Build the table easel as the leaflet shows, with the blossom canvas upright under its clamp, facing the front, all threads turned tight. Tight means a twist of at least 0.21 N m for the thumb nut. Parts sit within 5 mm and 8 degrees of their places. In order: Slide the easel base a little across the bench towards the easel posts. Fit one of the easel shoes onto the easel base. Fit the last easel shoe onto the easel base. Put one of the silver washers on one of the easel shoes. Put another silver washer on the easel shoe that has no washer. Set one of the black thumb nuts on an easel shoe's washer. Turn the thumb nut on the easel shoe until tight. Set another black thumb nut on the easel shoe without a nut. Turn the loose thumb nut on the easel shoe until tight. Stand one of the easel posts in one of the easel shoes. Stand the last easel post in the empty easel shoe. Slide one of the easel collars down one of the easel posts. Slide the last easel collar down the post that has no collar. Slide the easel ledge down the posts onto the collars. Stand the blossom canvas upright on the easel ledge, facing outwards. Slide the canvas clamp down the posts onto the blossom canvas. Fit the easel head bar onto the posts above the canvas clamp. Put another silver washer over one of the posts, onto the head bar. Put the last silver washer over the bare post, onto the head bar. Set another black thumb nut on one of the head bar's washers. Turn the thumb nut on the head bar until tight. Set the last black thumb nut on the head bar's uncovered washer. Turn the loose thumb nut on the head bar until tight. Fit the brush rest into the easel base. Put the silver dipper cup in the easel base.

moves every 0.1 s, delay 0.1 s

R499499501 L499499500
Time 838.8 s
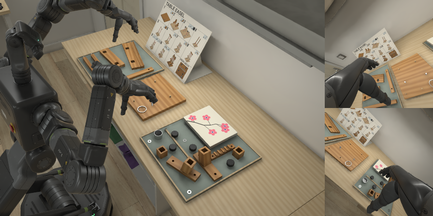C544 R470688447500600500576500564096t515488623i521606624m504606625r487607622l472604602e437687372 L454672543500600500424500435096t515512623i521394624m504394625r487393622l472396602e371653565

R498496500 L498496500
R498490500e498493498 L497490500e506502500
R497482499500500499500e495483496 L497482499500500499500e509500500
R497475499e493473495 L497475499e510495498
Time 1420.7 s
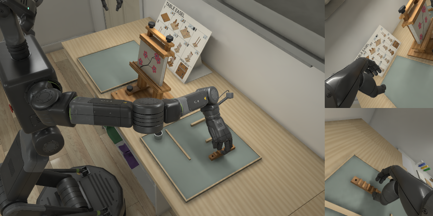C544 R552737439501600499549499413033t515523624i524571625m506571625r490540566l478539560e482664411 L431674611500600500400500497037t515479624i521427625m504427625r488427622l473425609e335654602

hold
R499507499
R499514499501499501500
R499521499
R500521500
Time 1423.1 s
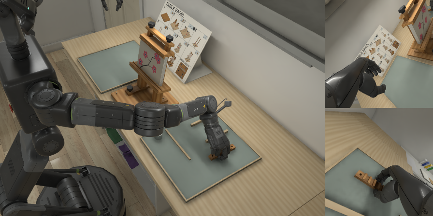C544 R552749439500600500550500413018t515532624i523564625m507564624r490540560l479539554e483670413 L431674611500600500400500497037t515479624i521427625m504427625r488427622l473425609e335654602

R499489499e500492500
R498480500500499500500
R492476502500498500500r500501499l500501499
R483478504500496500500
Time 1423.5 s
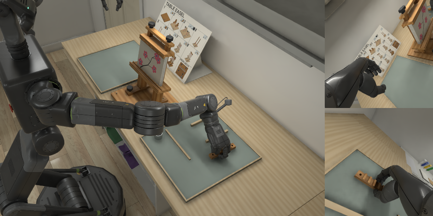C544 R552747439500600500550500413018t515531624i523564625m507564624r490541557l479540553e482668412 L431674611500600500400500498037t515479624i521427625m504427625r488427622l473425609e335654602

R473479508500494500500
R464480511500491500500r499501499l500501499
R455480515500489500500
R449481519500486501500e492485480
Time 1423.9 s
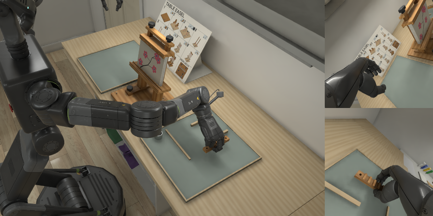C544 R543738442501600500556500417018t515531624i523564625m507564624r490542557l478541551e480662405 L431674611500600500400500497037t515479624i521427625m504427625r488427622l473425609e335654602

R445482522499484501500e493486485
R445484524499482501500e494488488
R445485526499480500500e495490490
R446487527500478501500e497493496
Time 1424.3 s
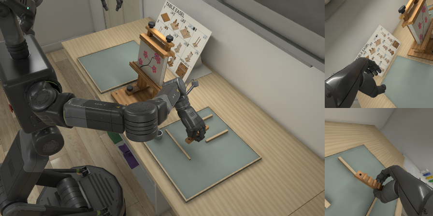C544 R523731450501600499572499430018t515531624i523564625m507564624r490542556l478542551e477657398 L430674611500600500400500497037t515479624i521427625m504427625r488427622l473425609e335654602

R446489528500475501500e498493499
R447491529500474501500e500494505
R449492531500472500500e501491509
R451494531499473501500
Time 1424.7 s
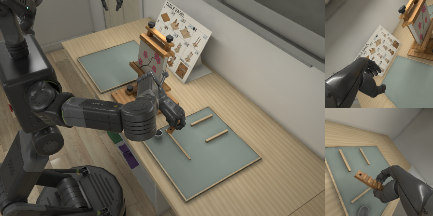C544 R503727461501600499590499456018t515532624i523564625m507564624r490542556l478542551e477654397 L431674611500600500400500498037t515479624i521427625m504427625r488427622l473425609e335654602

R452496532499472501500
R453497534499472501500
R453499536500472501500e506494532
R454501537500474501500e507493537
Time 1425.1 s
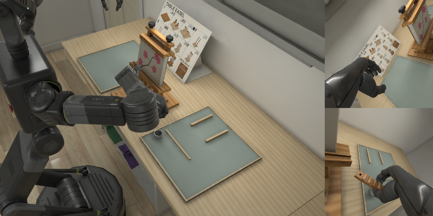C544 R485725474501600498600499491018t515531624i523564625m507564624r490542556l478542551e478652404 L430674611500600500400500497037t515479624i521427625m504427625r488427622l473425609e335654602

R454502539500475500500e507494543
R455505540500477500500e505498550
R457506543500479500500e503502555
R459508543500481501500e500502555
